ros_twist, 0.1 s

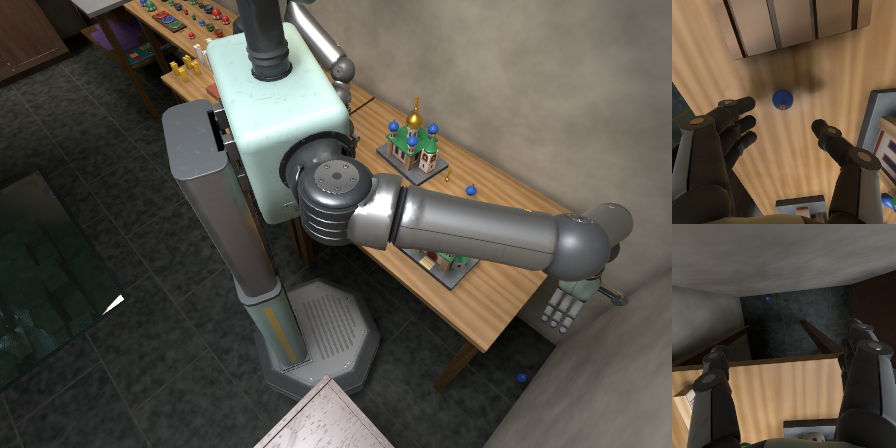R 621 -419 917, 8 -19 -98, -93 -36 -1, 126, tips 0 -76 145, 23 74 147, 0 74 147, -23 74 147. L 288 340 898, 0 0 -100, 100 8 0, 65, tips 0 42 145, 23 -41 147, 0 -41 146, -23 -41 147. Base. Camera -33 -574 1865, 16 54 -82, 93 -36 -5

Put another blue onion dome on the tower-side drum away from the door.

right_twist: {linear: {x: 0.004, y: 0.000, z: -0.003}, angular: {x: 0.00, y: 0.00, z: 0.00}}
right_gripper: {position: 0.126}
right_thumb: {thumb_x: 0.000, thumb_y: 0.000, thumb_z: 0.000}
right_index: {index_x: 0.000, index_y: 0.000, index_z: 0.000}
right_middle: {middle_x: 0.000, middle_y: 0.000, middle_z: 0.000}
right_ring: {ring_x: 0.000, ring_y: 0.000, ring_z: 0.000}
left_twist: {linear: {x: -0.007, y: 0.004, z: -0.066}, angular: {x: -0.04, y: 0.02, z: 0.12}}
left_gripper: {position: 0.066}
left_thumb: {thumb_x: 0.000, thumb_y: 0.000, thumb_z: 0.000}
left_index: {index_x: 0.000, index_y: 0.000, index_z: 0.000}
left_middle: {middle_x: 0.000, middle_y: 0.000, middle_z: 0.000}
left_ring: {ring_x: 0.000, ring_y: 0.000, ring_z: 0.000}
cmd_vel: {linear: {x: 0.000, y: 0.000}, angular: {z: 0.00}}
